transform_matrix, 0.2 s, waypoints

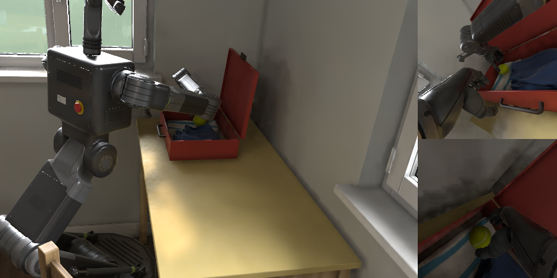R 611 -34 81, 5 -1 -100, 95 -31 6, 76, tips 15 1 125, 21 92 125, 4 92 126, -13 93 122, -28 94 107. L 372 29 138, 42 -4 -91, -90 7 -42, 60, tips 15 -10 124, 21 -84 126, 4 -84 125, -13 -84 122, -28 -87 109. Base. Camera -859 -1172 818, 73 53 -43, 62 -78 8
right matrix: 0.310 0.949 0.054 0.611 0.951 -0.310 -0.015 -0.034 0.003 0.056 -0.998 0.081; gripper: 0.076; thumb: 0.015 0.001 0.125; index: 0.021 0.092 0.125; middle: 0.004 0.092 0.126; ring: -0.013 0.093 0.122; little: -0.028 0.094 0.107
left matrix: -0.075 -0.904 0.421 0.372 -0.997 0.066 -0.036 0.029 0.005 -0.422 -0.906 0.138; gripper: 0.060; thumb: 0.015 -0.010 0.124; index: 0.021 -0.084 0.126; middle: 0.004 -0.084 0.125; ring: -0.013 -0.084 0.122; little: -0.028 -0.087 0.109
base: 0.000 0.000 0.000

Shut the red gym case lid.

right matrix: 0.310 0.949 0.052 0.609 0.951 -0.310 -0.015 -0.035 0.002 0.054 -0.999 0.108; index: 0.021 0.093 0.125
left matrix: -0.075 -0.904 0.420 0.372 -0.997 0.067 -0.035 0.029 0.003 -0.422 -0.907 0.138; gripper: 0.059; middle: 0.004 -0.083 0.125
